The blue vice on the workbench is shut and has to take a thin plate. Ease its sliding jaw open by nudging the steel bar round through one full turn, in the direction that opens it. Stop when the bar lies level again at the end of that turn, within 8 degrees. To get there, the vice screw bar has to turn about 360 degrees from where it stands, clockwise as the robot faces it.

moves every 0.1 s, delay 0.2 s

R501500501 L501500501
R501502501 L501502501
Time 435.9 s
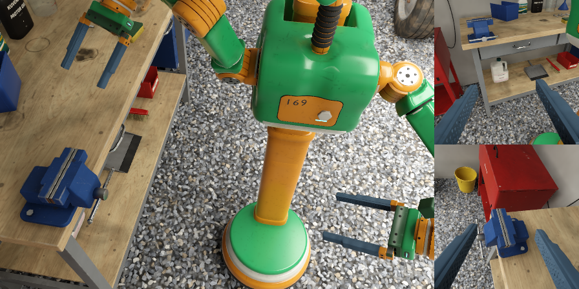C551 R429618392455562435412484545080e491580394 L553654337416534542543495590080e623644358

R501506501e500507499 L501506501e499506500
R501512501e500514500 L500513501e499513499
R501518501e500520500 L500519501e499519499
R501524501e500522499 L501523501e499523500
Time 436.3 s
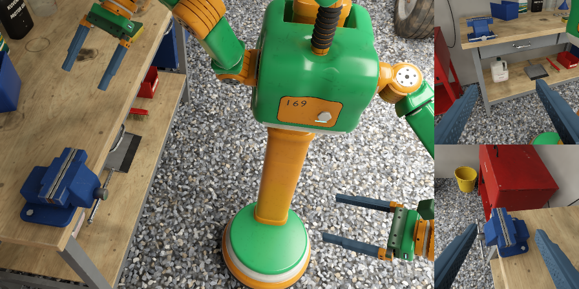C551 R429620392455562436412484545080e491581394 L554656336416534542543494590080e623645358

R501527501e499523499 L501527501e499524501
R501524501e499522499 L501524501e500522500
R501521502e500521500 L501521501e500521500
R501520502e500521500 L501520502e499521500
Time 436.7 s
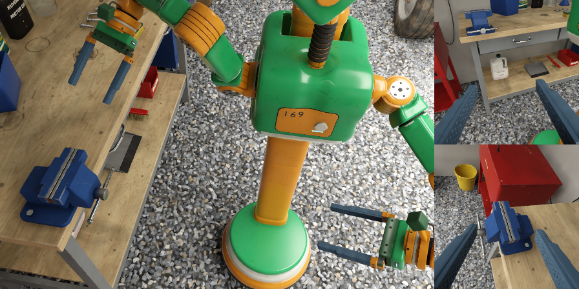C551 R429631392455562435412484545080e491589394 L553666336416534542543494590080e623655358

R501521501e500521499 L500521502e499521500
R500520501e500521499 L500519501e499520499
R500519501e500521500 L501519501e499520499
R501519501e501521499 L501520501e500520500
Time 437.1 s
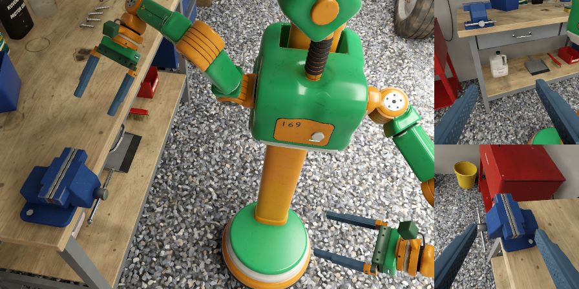C551 R429640393455562436412484545080e490598394 L553675337416534542543494590080e623664358

R501521501e501521499 L501521501e500521500
R501521501e500522499 L501521501e499521500
R501521501e500522499 L501522501e499521500
R501521501e500521499 L500521501e499521499
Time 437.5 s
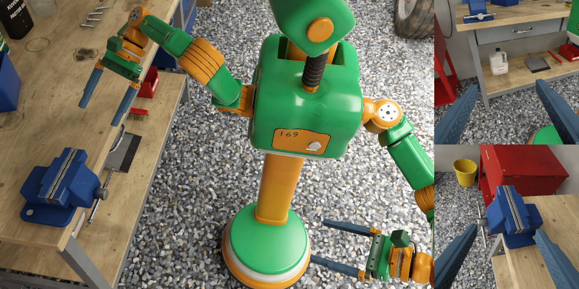C551 R429648392455562436412484545080e490607394 L554684337416534542543494590080e623672358

R501519501e501521500 L500519501e499520499
R501514501e502521500 L501515501e500518499
R501508501e502514500 L501508501e500512499
L501503501
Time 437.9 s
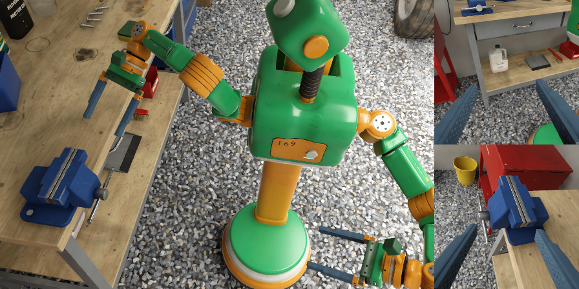C551 R429657392455562436412484545080e490616394 L553692337416534542543494590080e623681358

hold
hold
hold
R498501497499505500484
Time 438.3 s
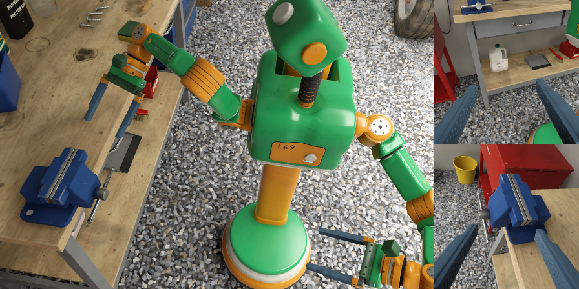C551 R429658392455562436412484545080e491620395 L554693337416534542543494590080e623684358

R495501493499510499468
R493502488498514499500
R493503486497517499484
R495503486497519499500
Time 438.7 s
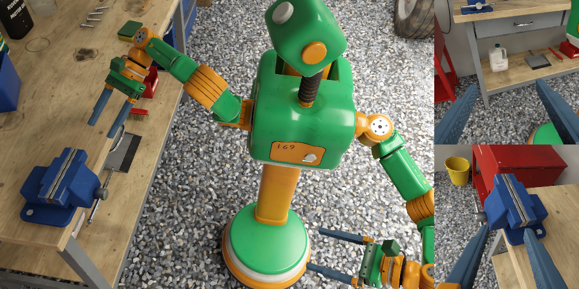C551 R428658390450562440417485554048e492621391 L553694337416534542543494590080e623684358

R497504487497519498484
R499505488497519498500
R501506488497518499484
R505508489497518499500
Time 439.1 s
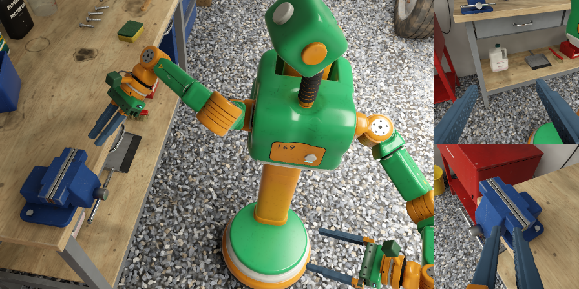C551 R426660384436561453435489575016e499628379 L554694336416534542543494590080e623684358

R508509490497519498500e522534478
R510511490497519498500e518542478
R512513491498519498500e515547481
R515514493498518498500e514547487
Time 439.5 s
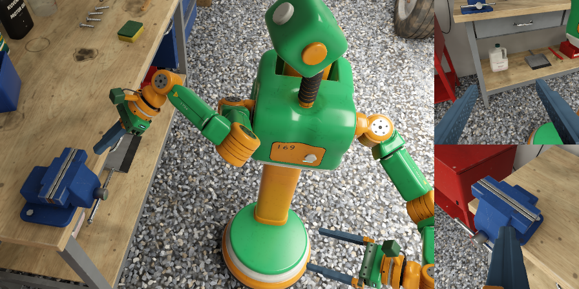C551 R428664379427561471458493591000e509640369 L554694336416534542543494590080e623684358

R518516495497518497500e513548491
R521517497497519497500e510546496
R522518499497518497500e508543500
R518515500497515498500e505535502
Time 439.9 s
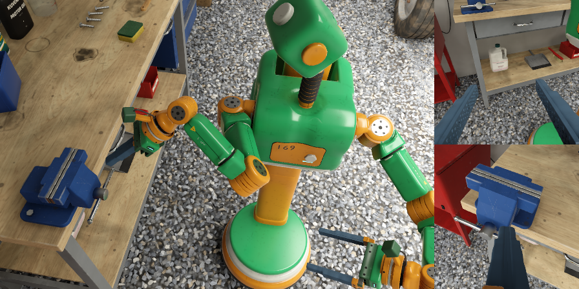C551 R435670376423562490485497599000e516660363 L554694336416534542543494590080e623684358

R514511501498511498500e502523503
R508506502499506498500e500513501
Re499504500
hold
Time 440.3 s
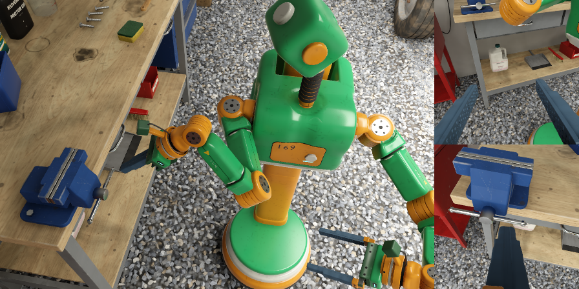C551 R442675376423564504505500600000e519675364 L554694336416534542543494590080e623684358

hold
hold
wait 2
R499500502
hold
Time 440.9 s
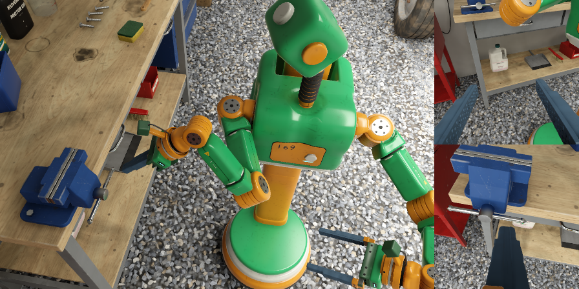C551 R442675376423564504505500600000e518676364 L554694336416534542543494590080e623684358

hold
hold
R493503503e492506499
R484505505e478508499
R476508507e469513500
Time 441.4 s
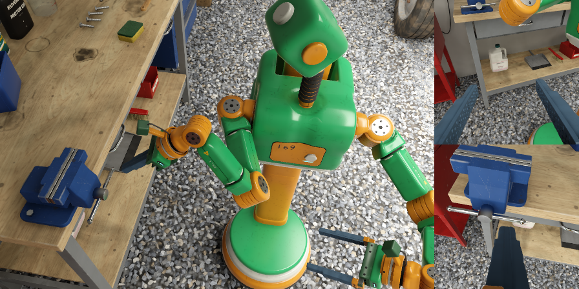C551 R442675377424564504505500600000e518676364 L554694336416534542543494590080e623684358

R472511509e469513502
R473514509
R477515507
R484516505500501501500
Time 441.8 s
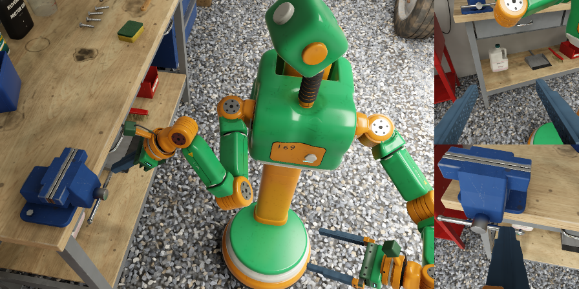C551 R433679379424565504506500600000e507680364 L554694336416534542543494590080e623684358

R490518504
R496520504500500500500
R499523503500500499500
R500527501500500498500
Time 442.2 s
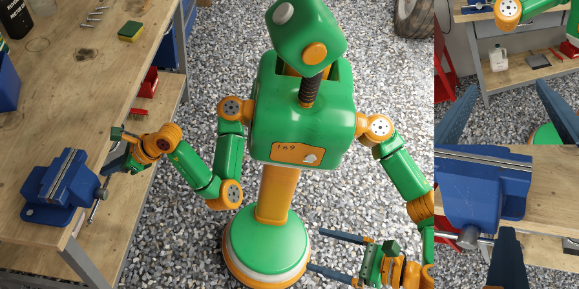C551 R425686381423564505507500600000e503685365 L554694336416534542543494590080e623684358

R500529497500500497500
R500528492500499497500
R499525487500497497500
R498521482500496498500
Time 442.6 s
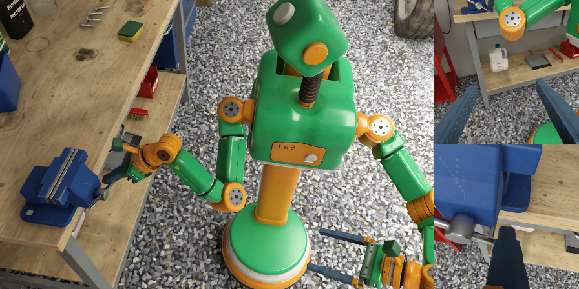C551 R424696380424565505506500600000e505691368 L554694336416534542543495590080e623684358

R498517478500496499500
R498512475500496499500e501507504
R497506473500495499500e496506504
R497500474500495500500e496502501
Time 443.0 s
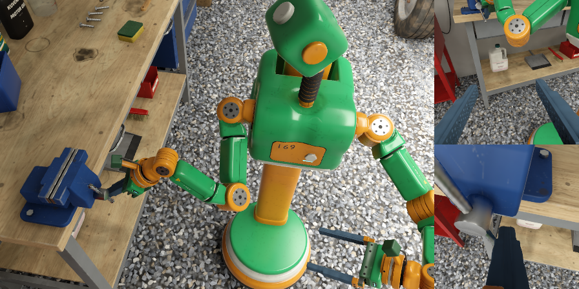C551 R423704374425566502502500600000e508695370 L554694337416534542543495590080e623684358

R498495473500494501500
R498490473500494502500
R498485476499495502500
R498480480499496502500 L500500500
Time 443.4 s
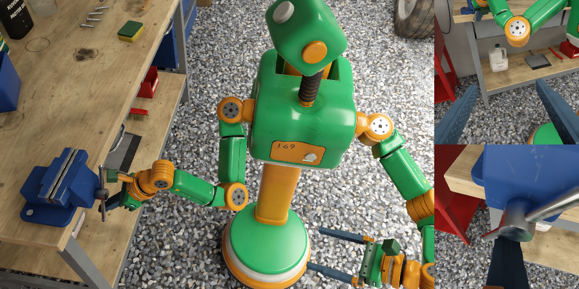C551 R422704364425566498496499600000e507696370 L554694337416534542543495590080e622684358

R499477485500497503500
R500474490500498503500
R500471495499499503500
R501469500
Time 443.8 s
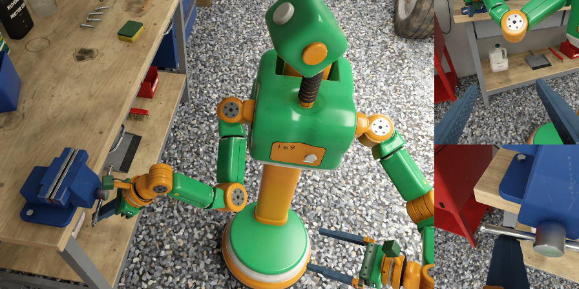C551 R422697355424564493490499600000e506692368 L554694336416534542543494590080e623684358

R501469504500500503500
R502472509500502502500
R503475515500503502500
R504478521500503502500
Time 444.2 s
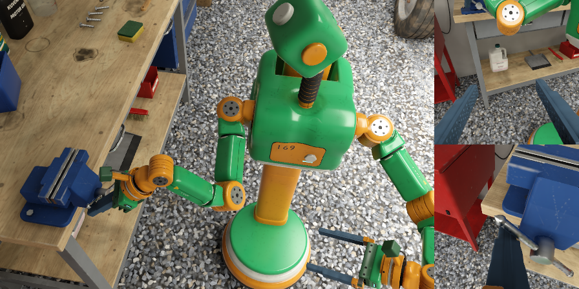C551 R423687354422562492490500599000e504686365 L554694336416534542543494590080e623684358

R504482525500504501500
R504487527500505500500
R505493528500505500500
R505499530500505500500
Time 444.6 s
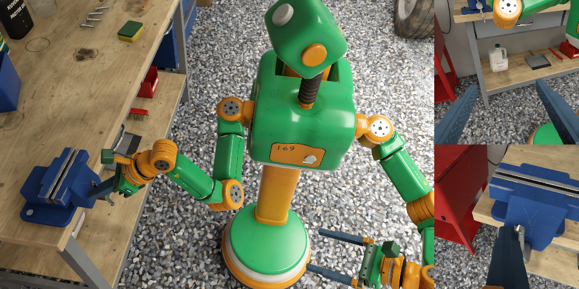C551 R424679361421561495494500600000e503681364 L553694336416534542543494590080e623684358

R505504531500505499500
R505510529500505498500
R505515526500504498500
R504518520500503498500
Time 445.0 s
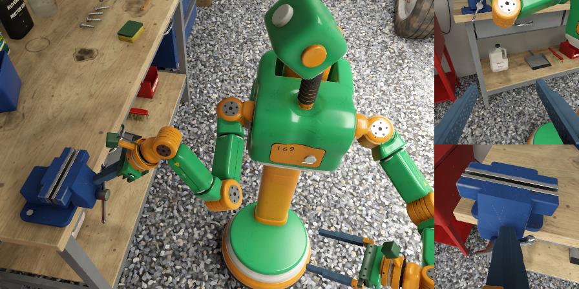C551 R425678371421562500501500600000e502681364 L553694336416534542543494590080e623685358

R503518514501503498500
R503514508
R501513506500502498500
R500507504
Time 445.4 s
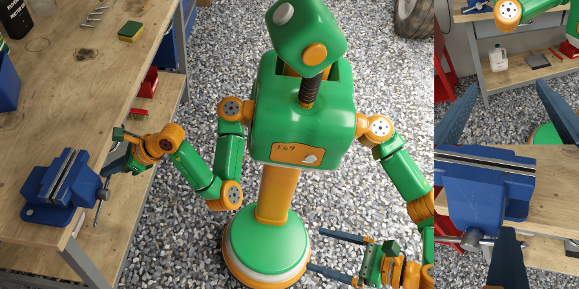C551 R426684379422563504505500600000e503685365 L554694337416534542543495590080e623684358

hold
hold
hold
R506492500e497497500
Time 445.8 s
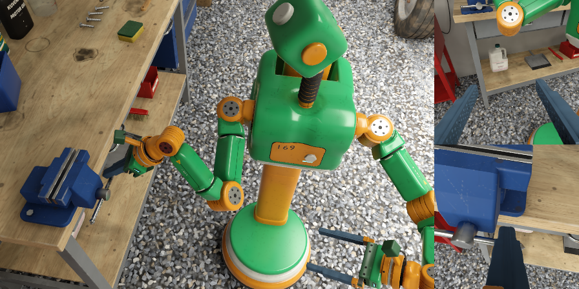C551 R426688381423564505507500600000e503687366 L554694337416534542543494590080e623684358

R512483499500500500524e500491497
R522475499
R531470498500500500540
R538469498500500500533
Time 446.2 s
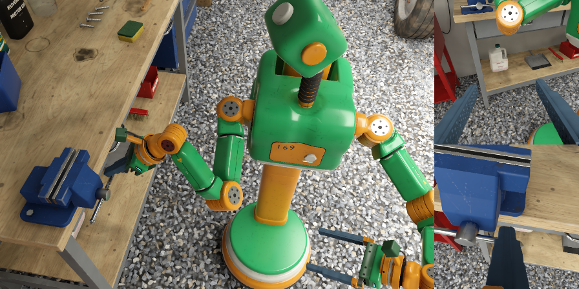C551 R428684380423564505507500600001e503686366 L553694336416534542543494590080e623684358

R540472498500500500539
R534478499
R525484500
R514491500
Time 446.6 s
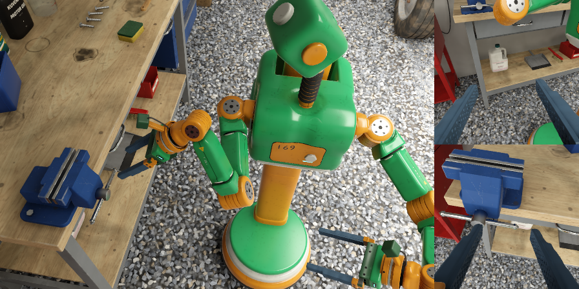C551 R443672379423564505506500600077e511677363 L554694336416534542543494590080e623684358

hold
hold
hold
hold
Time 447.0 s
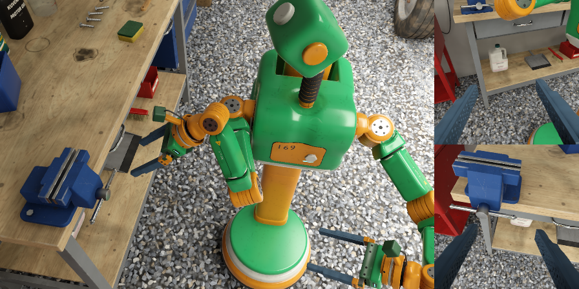C551 R450667379423564505506500600080e515674363 L554694336416534542543494590080e623684358

hold
hold
hold
hold
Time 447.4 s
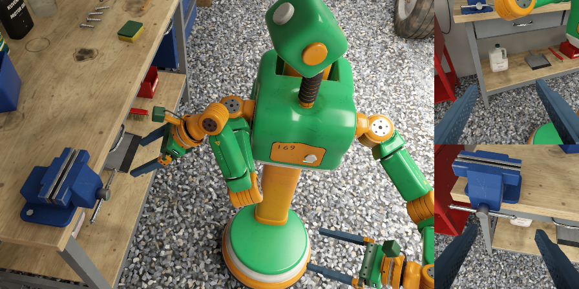C551 R450668379423564505506500600080e515674363 L554694336416534542543494590080e623684358

hold
hold
hold
hold
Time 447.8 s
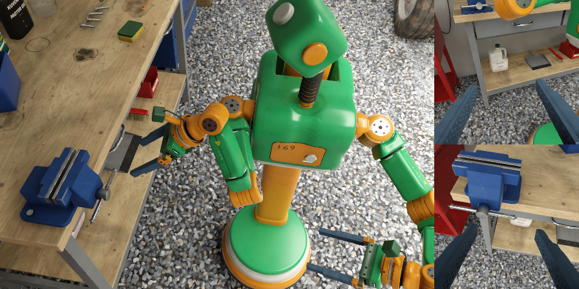C551 R450668379423564505506500600080e515674363 L554694336416534542543494590080e623684358

done
